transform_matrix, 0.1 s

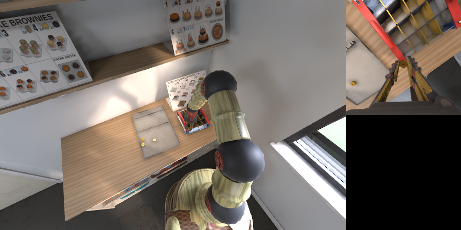R 552 5 924, -1 1 -100, -31 -95 0, 23. Base. Camera 50 185 1866, 56 -5 -83, -9 -100 0
matrix: 0.952 -0.305 -0.006 0.552 -0.305 -0.952 0.005 0.005 -0.007 -0.003 -1.000 0.924; gripper: 0.023
base: 0.000 0.000 0.000

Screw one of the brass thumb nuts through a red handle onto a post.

matrix: 0.952 -0.305 -0.007 0.552 -0.305 -0.952 0.005 0.005 -0.008 -0.003 -1.000 0.921; gripper: 0.014
